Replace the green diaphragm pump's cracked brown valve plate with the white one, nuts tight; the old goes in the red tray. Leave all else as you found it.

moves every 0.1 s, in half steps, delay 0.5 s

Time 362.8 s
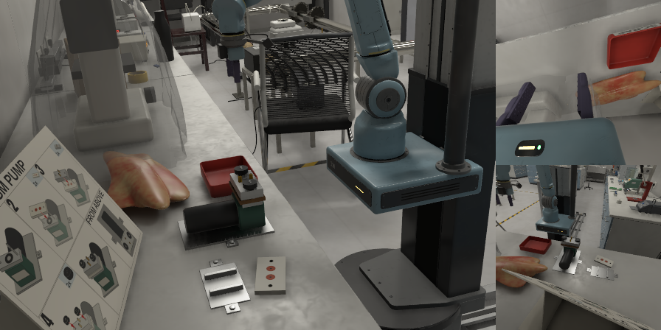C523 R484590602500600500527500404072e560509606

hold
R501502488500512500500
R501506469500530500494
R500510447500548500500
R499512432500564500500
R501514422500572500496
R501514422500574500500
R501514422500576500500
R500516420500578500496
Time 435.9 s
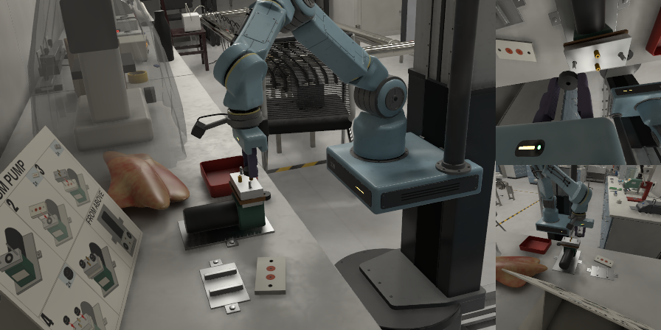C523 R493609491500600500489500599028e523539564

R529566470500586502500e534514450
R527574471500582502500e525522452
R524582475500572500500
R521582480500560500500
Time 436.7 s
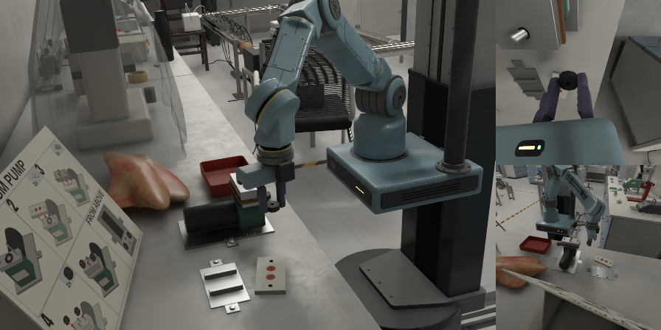C523 R506628478500600500594500534028e534544546

R502510500
hold
hold
R500502500500500500512
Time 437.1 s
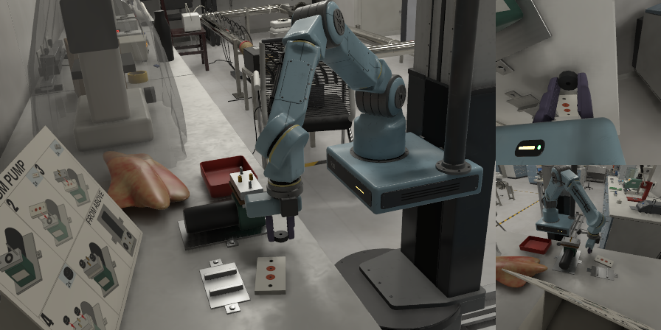C523 R508641476500600500599500513028e533549542

hold
hold
hold
R502498500
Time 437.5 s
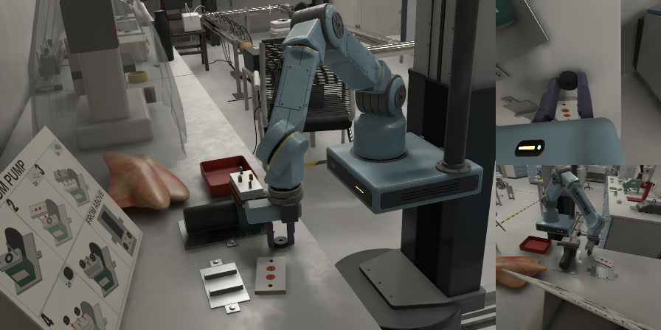C523 R508642476500600500599500513028e533549542

R506494501
R506482501
R502466500
R496442509500500500505
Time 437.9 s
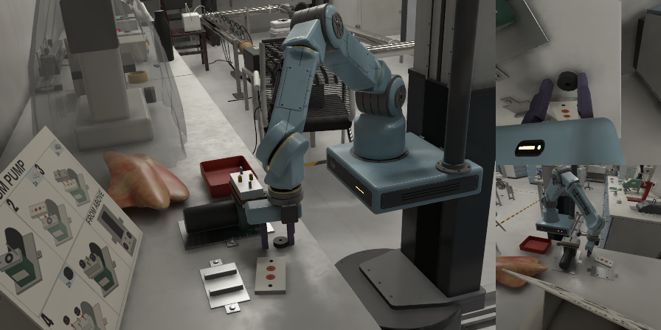C523 R508643476500600500599500513040e533549542

R489420522500498500500
R484404533500496500511
R481400537502494500500
R478406542502492500507
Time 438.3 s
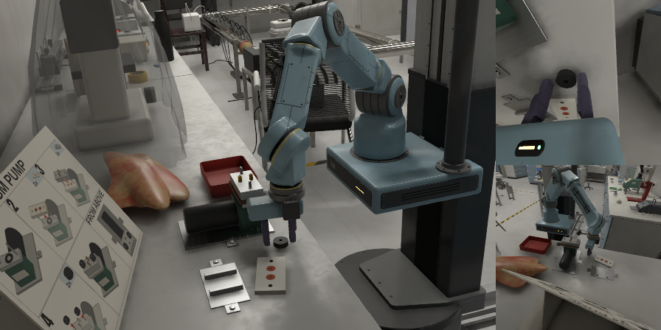C523 R509639476500600500599500513040e534547543

R472418553500492498500
R465450566500490498500
R460494577500488500500
R464524570500490500500
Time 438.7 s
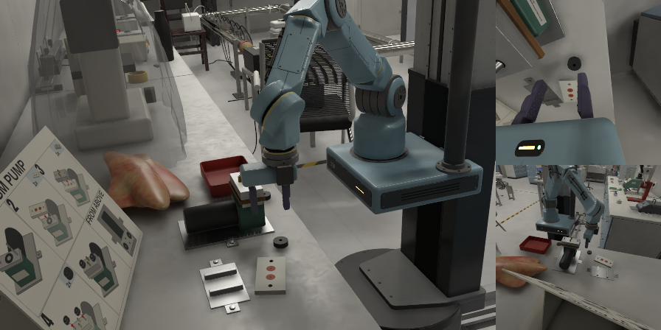C523 R506619482500600500599500516052e537537552

R475530548500494500500
R486522524
R496512507
hold
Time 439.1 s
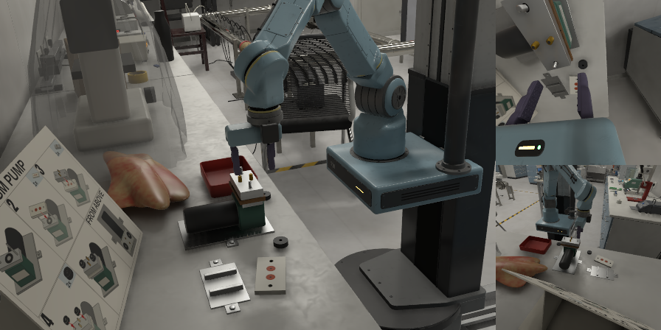C523 R499609496500600500597500523058e536529563

R500500500
hold
hold
R500516500
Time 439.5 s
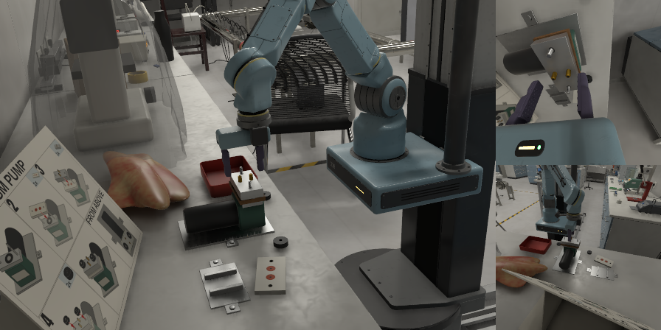C523 R495613502500600500597500526058e534529567

R500532498
R500536498
R500532500
R496520499
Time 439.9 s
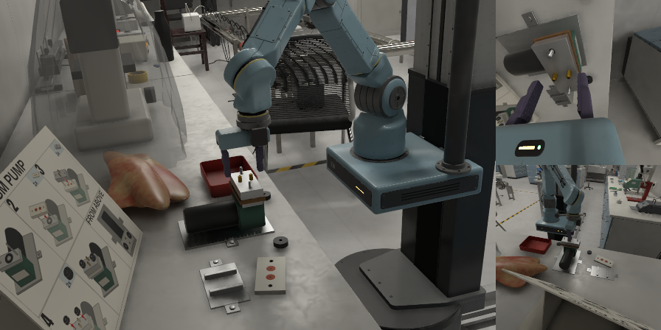C523 R495613502500600500597500526058e534529567

R492508498
hold
hold
R500500500500500500460
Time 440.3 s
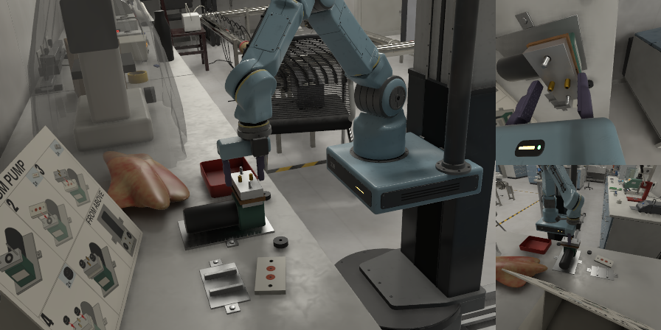C523 R495620502500600500597500526058e532531565

R500500500500500500460
R500500500500500500460
R500500500500500500460
R500500500500500500490
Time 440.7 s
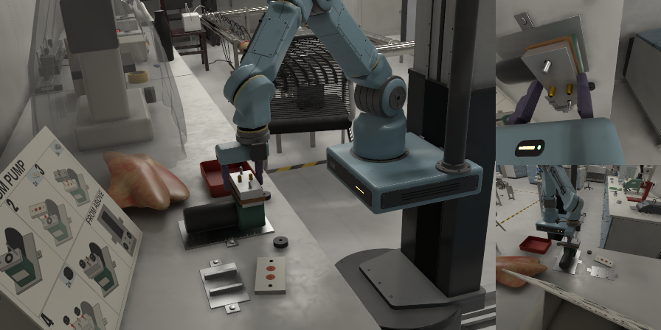C523 R494621502500600500597500526058e532532564

R500500500500500500490
R500498500500500500490
R500488500
R500476500
